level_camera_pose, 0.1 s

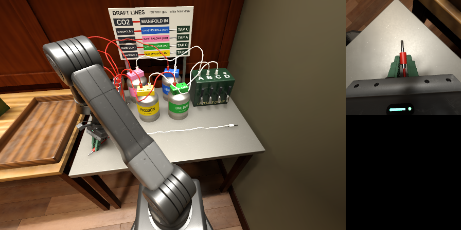R -409 681 435, -26 87 -42, -85 0 53, 15. Base. Head -2 45. Camera 697, 0 71 71, 100 0 0
R398670359474587458415500553015 B500500500 E500500

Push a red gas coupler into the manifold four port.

R398669359474587458415500553000
